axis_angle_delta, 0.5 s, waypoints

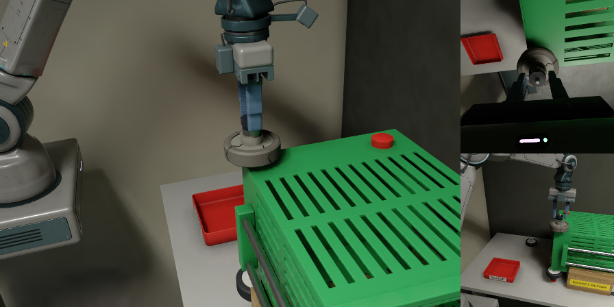R 490 -316 414, -1 0 -100, -7 -100 0, 40. Base. Camera 307 -927 691, 20 86 -47, 96 -27 -7

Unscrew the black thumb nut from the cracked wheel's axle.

position: 0.0 0.0 0.0; gripper: 0.0
base: 0.0 0.0 0.0
